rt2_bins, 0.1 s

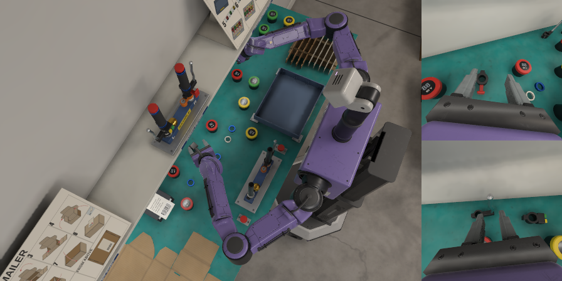R 644 -297 105, 67 5 -74, 8 -100 0, 33. L 569 181 106, 62 -44 -65, -58 -82 0, 62. Base. Camera 159 531 1556, 24 -26 -94, -89 -45 -10

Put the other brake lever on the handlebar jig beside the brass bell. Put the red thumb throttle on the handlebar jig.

0 128 128 128 128 128 128 165 132 130 122 127 128 133 87 128 128 128
